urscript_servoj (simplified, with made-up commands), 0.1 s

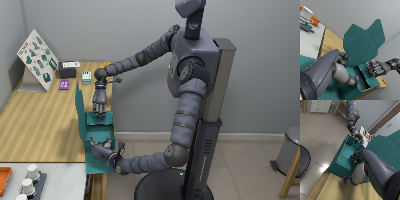R joints 34 36 -51 94 86 -62 -59, 459 -75 870, 0 17 -99, -1 99 17, 58, tips 15 11 125, 21 83 126, 4 83 126, -12 83 122, -27 82 111. L joints 23 52 -72 84 32 38 97, 465 143 878, 5 -99 -9, -100 -5 -7, 39, tips 21 -12 122, 15 -87 126, 5 -44 74, -10 -40 66, -21 -39 60. Torso joints 772. Base. Camera 396 1326 1880, -11 -83 -54, -99 9 7
right: servoj([0.5967, 0.6252, -0.8909, 1.6326, 1.5045, -1.0842, -1.0231])
right: rq_move(102)
right: set_thumb([0.015, 0.011, 0.125])
right: set_index([0.021, 0.083, 0.126])
right: set_middle([0.004, 0.083, 0.126])
right: set_ring([-0.012, 0.083, 0.122])
right: set_little([-0.027, 0.082, 0.111])
left: servoj([0.4063, 0.9023, -1.2486, 1.4629, 0.5638, 0.6552, 1.6993])
left: rq_move(152)
left: set_thumb([0.021, -0.012, 0.122])
left: set_index([0.015, -0.087, 0.126])
left: set_middle([0.005, -0.044, 0.074])
left: set_ring([-0.010, -0.040, 0.066])
left: set_little([-0.021, -0.039, 0.060])
set_torso([0.772])
set_base([0.000, 0.000, 0.0000])

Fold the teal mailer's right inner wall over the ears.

right: servoj([0.6023, 0.6177, -0.8922, 1.6184, 1.5075, -1.0893, -1.0263])
right: set_thumb([0.015, 0.010, 0.124])
right: set_middle([0.004, 0.083, 0.125])
right: set_ring([-0.013, 0.083, 0.122])
right: set_little([-0.028, 0.085, 0.110])
left: servoj([0.3967, 0.8796, -1.2603, 1.4169, 0.5538, 0.6704, 1.6934])
left: rq_move(167)
left: set_thumb([-0.002, -0.015, 0.120])
left: set_index([0.021, -0.083, 0.126])
left: set_middle([0.005, -0.044, 0.075])
left: set_little([-0.021, -0.039, 0.059])
set_torso([0.771])
set_base([0.000, 0.000, 0.0001])
